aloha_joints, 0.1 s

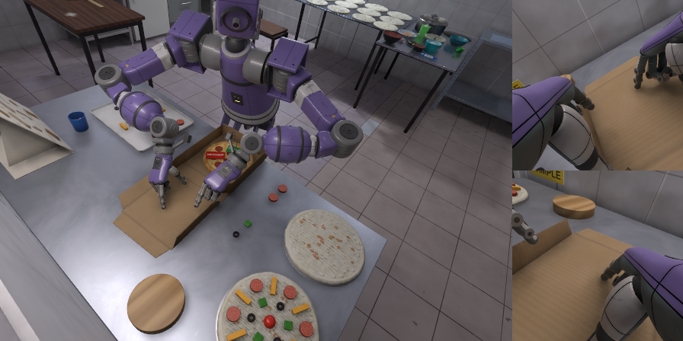R joints 96 39 -89 115 33 -62 97, 508 -9 13, 0 38 -92, 100 -3 -1, 71, tips 15 -12 122, 15 105 123, 6 43 74, -10 41 66. L joints 96 61 -83 128 36 -56 67, 489 120 57, 12 -17 -98, -95 27 -16, 71, tips 13 11 123, 16 -105 124, 6 -43 74, -10 -40 66. Torso joints 406. Base. Camera 959 380 759, -67 -18 -72, -38 92 12
[1.677, 1.057, -1.455, 2.241, 0.633, -0.969, 1.165, 0.74, 0.013, 0.011, 0.123, 0.016, -0.105, 0.124, 0.006, -0.043, 0.074, -0.010, -0.040, 0.066, 1.673, 0.682, -1.547, 2.011, 0.574, -1.080, 1.685, 0.74, 0.015, -0.012, 0.122, 0.015, 0.105, 0.123, 0.006, 0.043, 0.074, -0.010, 0.041, 0.066, 0.406, 0.000, 0.000, 0.000]

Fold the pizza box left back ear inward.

[1.692, 1.003, -1.467, 2.292, 0.649, -1.096, 1.163, 0.75, 0.015, 0.013, 0.123, 0.015, -0.106, 0.124, 0.006, -0.043, 0.075, -0.010, -0.040, 0.066, 1.662, 0.678, -1.558, 1.992, 0.586, -1.068, 1.676, 0.59, 0.011, -0.006, 0.123, 0.012, 0.091, 0.126, 0.006, 0.044, 0.074, -0.010, 0.041, 0.066, 0.405, 0.000, 0.000, 0.000]
